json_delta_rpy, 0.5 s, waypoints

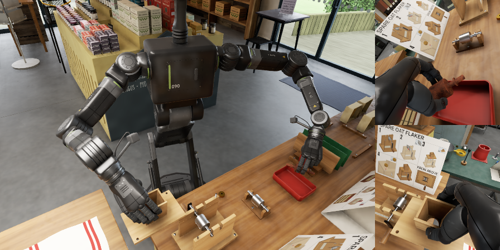R 535 -239 273, -12 43 -89, 96 27 0, 49, tips 14 14 124, 21 79 125, 4 79 125, -13 79 121, -27 75 109. L 435 420 117, 11 -11 -99, -72 68 -16, 32, tips 15 -23 124, 23 -70 125, 6 -71 125, -10 -42 56, -22 -41 51. Base. Camera 953 -279 884, -75 25 -61, 30 95 3

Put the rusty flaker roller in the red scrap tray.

{"right": {"position": {"x": 0.1, "y": 0.0, "z": 0.5}, "rotation": {"roll": 0.1, "pitch": 0.0, "yaw": 0.0}, "grip": 0.36, "thumb": {"thumb_x": 1.3, "thumb_y": 22.0, "thumb_z": -4.0}, "index": {"index_x": -0.3, "index_y": -13.1, "index_z": -1.5}, "middle": {"middle_x": 0.3, "middle_y": -7.0, "middle_z": -1.2}, "ring": {"ring_x": 0.3, "ring_y": -2.5, "ring_z": 0.0}, "little": {"little_x": 0.1, "little_y": 0.4, "little_z": 0.0}}, "left": {"position": {"x": -0.8, "y": 0.1, "z": -48.2}, "rotation": {"roll": 0.1, "pitch": 0.0, "yaw": 0.9}, "grip": 0.18, "thumb": {"thumb_x": 2.5, "thumb_y": -28.2, "thumb_z": -9.1}, "index": {"index_x": -1.1, "index_y": 13.5, "index_z": -4.1}, "middle": {"middle_x": -0.9, "middle_y": 13.7, "middle_z": -5.3}, "ring": {"ring_x": 0.2, "ring_y": 0.2, "ring_z": 0.1}, "little": {"little_x": 0.5, "little_y": 0.0, "little_z": -0.1}}, "base": {"forward": -0.1, "left": 0.1, "turn_left": 0.0}}
